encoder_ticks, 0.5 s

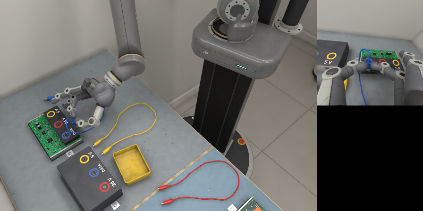R joints 69 54 25 133 1 -65 78, 531 -322 946, 80 -33 -51, -33 -94 9, 7, tips 0 -19 158, 30 90 178, 0 11 162, -30 90 178. Torso joints 874. Camera 848 218 1701, -54 -34 -77, -54 84 1
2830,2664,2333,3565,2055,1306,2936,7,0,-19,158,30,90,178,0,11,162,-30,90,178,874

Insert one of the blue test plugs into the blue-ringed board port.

2836,2730,2347,3535,2079,1209,2945,0,0,-7,151,30,95,177,0,-7,151,-30,95,176,874
